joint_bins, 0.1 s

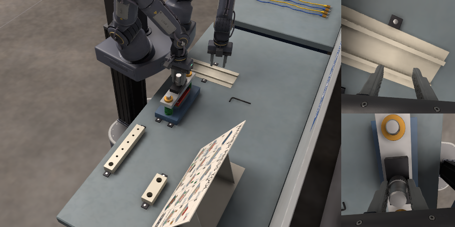R joints -3 25 11 134 -46 35 -46, 308 -157 147, 0 0 -100, -98 -18 0, 31. L joints -13 44 -1 127 -54 23 3, 339 121 72, -1 0 -100, 89 46 -1, 48. Torso joints 585. Base. Camera 975 -1068 1165, -42 53 -74, 79 61 0

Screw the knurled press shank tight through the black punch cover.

120 128 119 128 134 125 165 3 128 128 128 128 128 128 128 112 128 128 128 128
